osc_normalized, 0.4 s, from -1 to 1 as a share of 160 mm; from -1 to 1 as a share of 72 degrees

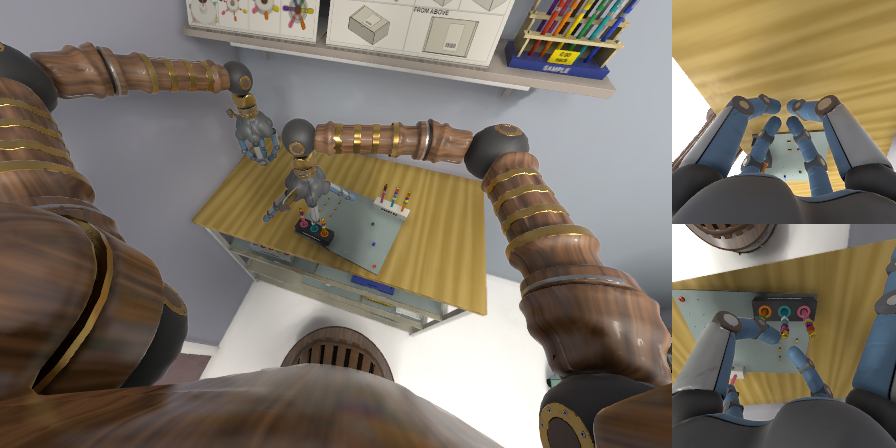R 524 182 1009, 0 -1 -100, 88 48 0, 21, tips 0 -20 163, 146 0 157, 0 20 163, -144 0 160. L 719 418 1027, 0 0 -100, 93 37 0, 19, tips 0 19 179, 20 0 179, 0 -20 179, -19 0 179. Base. Camera 107 17 1618, 53 10 -84, 19 -98 0

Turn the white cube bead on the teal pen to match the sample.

[0.004, 0.009, -0.047, 0.003, -0.002, -0.003, 0.79, 0.000, 0.000, 0.000, 0.000, 0.000, 0.000, 0.000, 0.000, 0.000, 0.000, 0.000, 0.000, 0.000, 0.000, 0.000, 0.000, 0.000, 0.000, 0.81, 0.000, 0.000, 0.000, 0.000, 0.000, 0.000, 0.000, 0.000, 0.000, 0.000, 0.000, 0.000, 0.000, 0.000, 0.000]
